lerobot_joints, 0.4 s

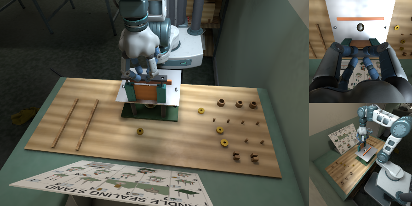R joints 12 -6 -10 103 -3 87 -44, 501 -56 1107, 0 0 -100, 75 66 0, 25, tips 0 -22 156, 22 0 156, 0 22 156, -23 0 156. Torso joints 573. Base. Camera 927 31 1500, -61 -9 -78, -7 100 -6
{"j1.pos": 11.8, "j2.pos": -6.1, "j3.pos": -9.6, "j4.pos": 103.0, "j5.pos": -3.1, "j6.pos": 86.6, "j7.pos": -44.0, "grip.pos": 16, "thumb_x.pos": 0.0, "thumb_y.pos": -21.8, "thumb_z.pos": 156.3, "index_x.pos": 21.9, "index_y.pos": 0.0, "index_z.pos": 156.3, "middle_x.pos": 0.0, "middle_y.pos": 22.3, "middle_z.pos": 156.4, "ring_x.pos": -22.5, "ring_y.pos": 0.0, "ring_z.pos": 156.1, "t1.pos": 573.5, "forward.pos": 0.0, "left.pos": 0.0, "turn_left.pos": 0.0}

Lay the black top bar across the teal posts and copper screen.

{"j1.pos": 11.9, "j2.pos": -6.6, "j3.pos": -9.7, "j4.pos": 105.1, "j5.pos": -1.8, "j6.pos": 84.6, "j7.pos": -45.0, "grip.pos": 6, "thumb_x.pos": 0.0, "thumb_y.pos": -13.3, "thumb_z.pos": 152.4, "index_x.pos": 7.5, "index_y.pos": 0.0, "index_z.pos": 149.3, "middle_x.pos": 0.0, "middle_y.pos": 7.9, "middle_z.pos": 149.4, "ring_x.pos": -9.1, "ring_y.pos": 0.0, "ring_z.pos": 149.2, "t1.pos": 573.5, "forward.pos": 0.0, "left.pos": 0.0, "turn_left.pos": 0.0}
